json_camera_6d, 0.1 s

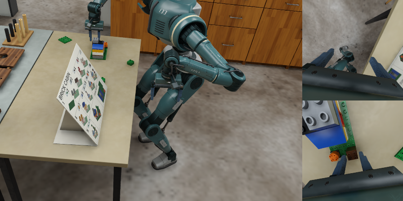R -358 -392 1937, -9 76 64, -100 -6 -8, 39. L 65 -13 1387, -9 76 64, -100 -6 -6, 110. Base. Camera 1802, 10 -76 -64
{"right": {"position": [-0.358, -0.392, 1.937], "rotation": [0.025, 0.642, -0.766, -0.995, -0.055, -0.079], "gripper": 0.039}, "left": {"position": [0.065, -0.013, 1.387], "rotation": [0.008, 0.647, -0.762, -0.996, -0.062, -0.063], "gripper": 0.110}, "base": [0.000, 0.000, 0.000]}

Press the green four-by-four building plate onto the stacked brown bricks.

{"right": {"position": [-0.367, -0.420, 1.918], "rotation": [-0.027, 0.638, -0.769, -0.995, -0.089, -0.039], "gripper": 0.049}, "left": {"position": [0.065, -0.012, 1.388], "rotation": [0.008, 0.647, -0.762, -0.996, -0.062, -0.063], "gripper": 0.110}, "base": [0.000, 0.000, 0.000]}
